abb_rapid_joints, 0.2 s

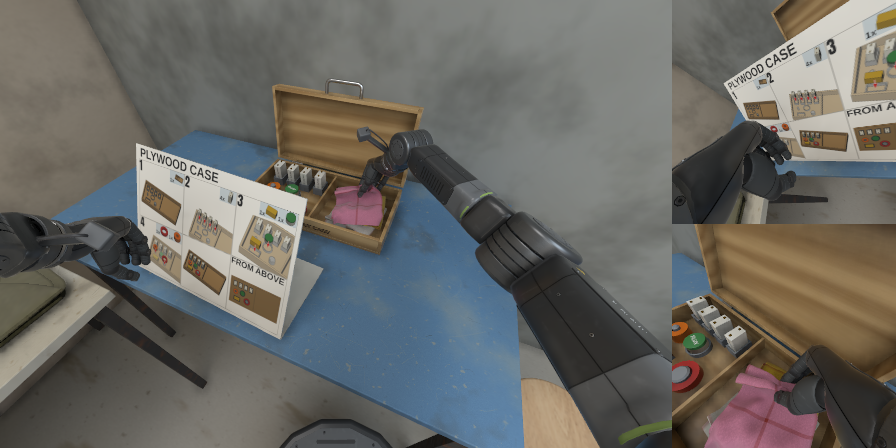R joints 76 11 -59 41 63 -58 37, 709 -69 73, -12 43 -89, 98 -7 -17, 0, tips 13 38 125, 16 54 126, 4 52 125, -13 48 122, -27 49 109. L joints 87 91 -77 137 65 -71 54, 377 343 178, 0 0 -100, -100 -8 0, 16, tips 15 -31 124, 21 -62 125, 4 -63 125, -13 -63 121, -28 -65 109. Torso joints 251. Base. Head 0 42. Camera 114 2 561, 69 0 -72, 0 -100 0
T_ROB_R: MoveAbsJ [75.9,11.0,-58.9,41.0,62.6,-57.9,37.1], vmax, fine, tool0;
T_ROB_R: g_MoveTo 0.1;
T_ROB_R: Set_thumb [13.3,37.8,125.2];
T_ROB_R: Set_index [16.3,54.1,126.3];
T_ROB_R: Set_middle [4.0,51.7,125.5];
T_ROB_R: Set_ring [-12.9,48.1,122.1];
T_ROB_R: Set_little [-27.2,48.6,109.4];
T_ROB_L: MoveAbsJ [87.5,91.0,-77.0,136.7,65.1,-71.0,54.4], vmax, fine, tool0;
T_ROB_L: g_MoveTo 16.4;
T_ROB_L: Set_thumb [15.0,-31.1,124.0];
T_ROB_L: Set_index [20.9,-62.2,125.3];
T_ROB_L: Set_middle [4.3,-62.7,125.4];
T_ROB_L: Set_ring [-12.6,-62.7,121.5];
T_ROB_L: Set_little [-27.6,-64.7,109.0];
Set_torso [251.2];
Set_base [0.0,0.0,0.0];
Set_head [0.0,42.0];

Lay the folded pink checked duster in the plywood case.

T_ROB_R: MoveAbsJ [75.2,10.9,-59.4,40.8,60.8,-55.1,36.9], vmax, fine, tool0;
T_ROB_R: g_MoveTo 0.0;
T_ROB_R: Set_thumb [17.3,65.3,114.2];
T_ROB_R: Set_index [19.1,36.0,119.2];
T_ROB_R: Set_middle [4.7,45.1,122.0];
T_ROB_R: Set_ring [-12.8,47.4,121.8];
T_ROB_R: Set_little [-28.0,49.5,109.4];
T_ROB_L: Set_thumb [15.5,-30.4,124.5];
T_ROB_L: Set_index [20.9,-61.9,125.7];
T_ROB_L: Set_middle [4.3,-62.8,125.4];
T_ROB_L: Set_ring [-12.9,-63.0,121.6];
T_ROB_L: Set_little [-27.5,-64.8,108.9];
